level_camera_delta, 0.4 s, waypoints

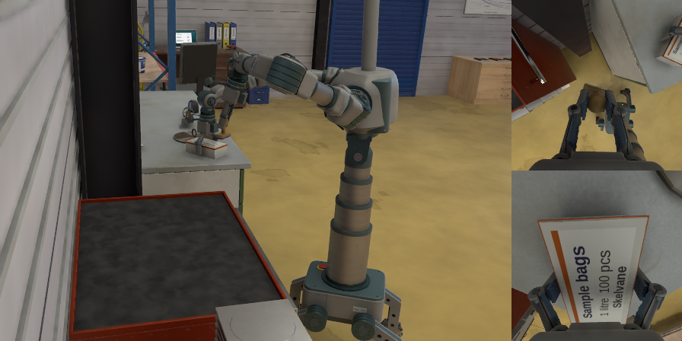R -170 688 2128, 0 100 0, 56 0 83, 96. L -90 480 1813, -27 96 7, 24 0 97, 27. Base. Camera 1541, 1 34 94, 100 -4 0

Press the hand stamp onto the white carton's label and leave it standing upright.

R501436500500500501500 L496502520500500499473 B500500500
